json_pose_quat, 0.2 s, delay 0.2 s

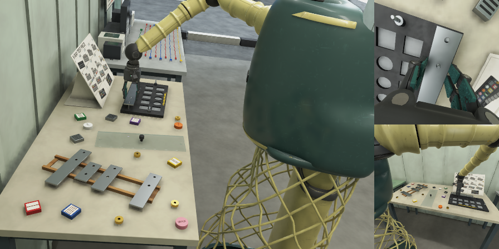R 756 -417 66, 0 0 -100, 98 19 0, 50. Base. Camera 232 1157 835, 12 -87 -48, -97 -20 13
{"arm": {"position": [0.756, -0.417, 0.066], "rotation": [0.002, -0.635, -0.772, 0.000], "gripper": 0.050}, "base": [0.000, 0.000, 0.000]}

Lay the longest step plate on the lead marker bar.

{"arm": {"position": [0.755, -0.416, 0.060], "rotation": [-0.002, -0.635, -0.772, 0.004], "gripper": 0.038}}
